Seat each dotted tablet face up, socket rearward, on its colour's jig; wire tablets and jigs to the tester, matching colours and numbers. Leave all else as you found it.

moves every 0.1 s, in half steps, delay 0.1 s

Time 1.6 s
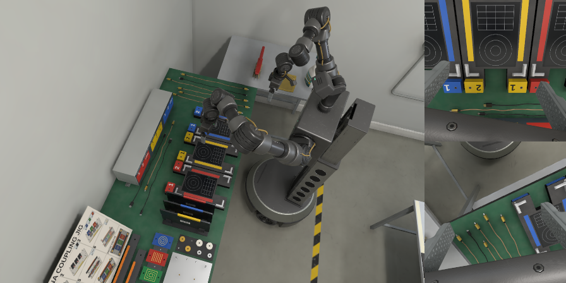C559 R598787506500600500453500412110e640708558 L512805448500600500453500412110e547727396

hold
R500496500 L500496500
R500490500e500490500 L500490500e500490500
R500480500e500478500 L500478500e500478500
R500468500e498466501 L502468499e499466498
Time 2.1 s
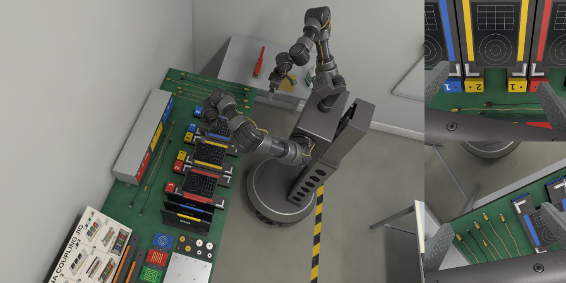C559 R598786506500600500453500412110e640707558 L512803448500600500453500412110e547727396

R502458499e500460500 L502458499e500460500
R502450499e504456498 L500450500e503454501
R501446502e506454499 L500446500e503452503
R501450502e504454498 L500450500e503454501
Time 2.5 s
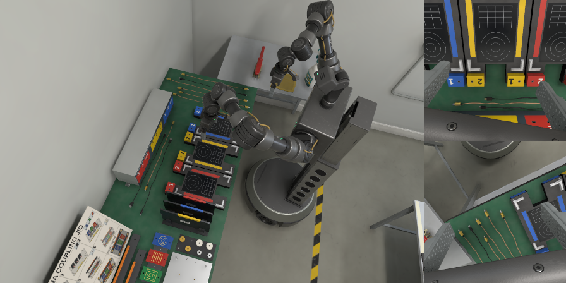C559 R598777506500600500453500412110e640699557 L512794448500600500453500412110e547719396

R500454500e500456500 L501454502e500456500
R500458500e500456500 L500456500e500456500
R500460500e498458501 L500460500e497458499
R500456500e500456500 L500458500e500456500
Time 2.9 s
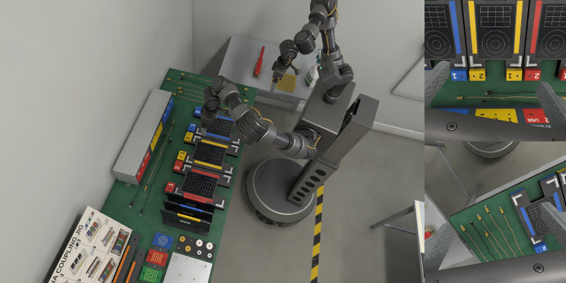C559 R598768506500600500453500412110e641690557 L512785448500600500453500412110e548710396

R500454500e500456500 L500456500e500456500
R500456500e500456500 L500454500e500456500
R500456500e500456500 L500456500e500456500
R500458500e498456501 L500458500e500458500
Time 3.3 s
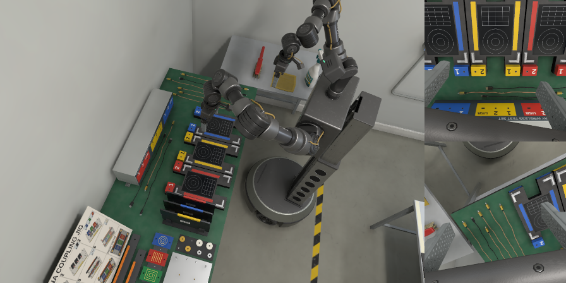C559 R598758506500600500453500412110e641681557 L512776448500600500453500412110e548701396

R500458500e500456500 L500456500e500456500
R502456499e500456500 L502456499e500456500
R500454500e500456500 L503454501e500456500
R500456500e500456500 L501456502e500458500
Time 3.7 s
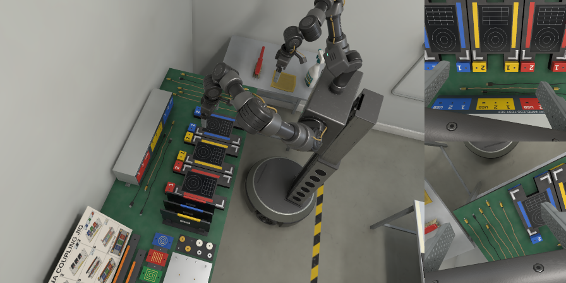C559 R598749506500600500453500412110e641672557 L512767448500600500453500412110e548692396

R501458502e498456501 L500458500e498458501
R500456500e500456500 L500456500e500456500
R500458500e500458500 L500458500e500456500
R502460499e500458500 L500458500e500458500
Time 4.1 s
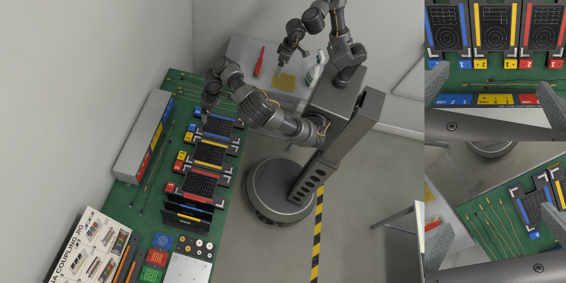C559 R598741506500600500453500412110e641663557 L512758448500600500453500412110e548683396

R503458501e498458501 L500458500e500458500
R500462500e496460502 L500464500e497460499
R500470500e493462503 L500472500e495464498
R500484500e495476502 L500484500e497478497
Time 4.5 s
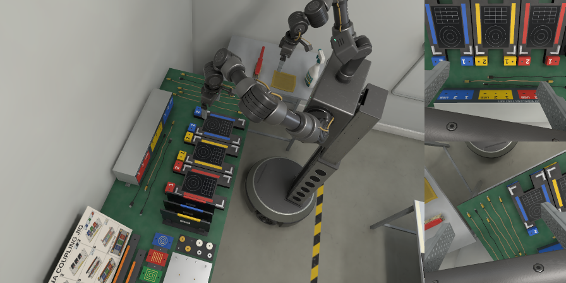C559 R598733506500600500453500412110e640655558 L512750448500600500453500412110e548674396

hold
L500498500
hold
hold
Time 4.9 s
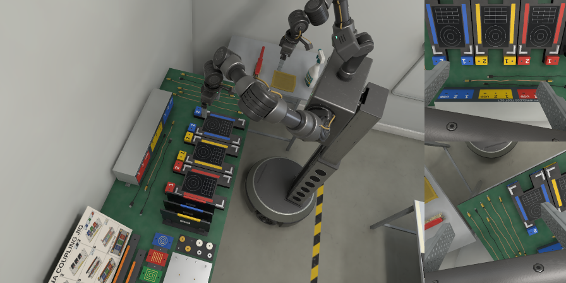C559 R598732506500600500453500412110e639652558 L512749448500600500453500412110e547671396

hold
hold
R494500507498506501500
R482500523493516503500
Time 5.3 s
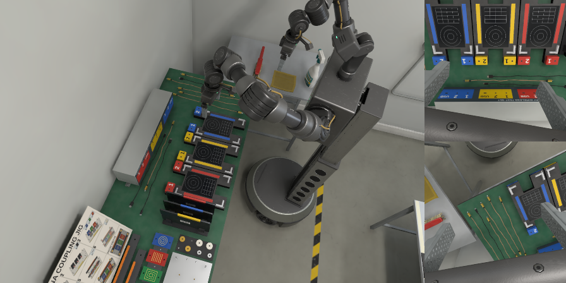C559 R598731506500600500453500412110e640652558 L512749448500600500453500412110e547671396

R468502547486530504500
R457508572480544504500
R451518596477556503500
R450532619475568502500
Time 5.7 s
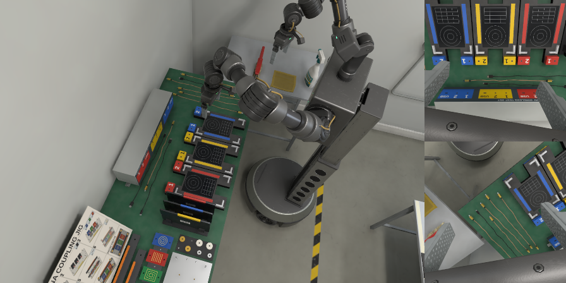C559 R591732516496599490433490426110e640656568 L512749448500600500453500412110e547671396

R454550639473578499500e532574617
R467568653473584494500e543586617
R483586659474586492500e551594611
R503600654477584488500e557598599
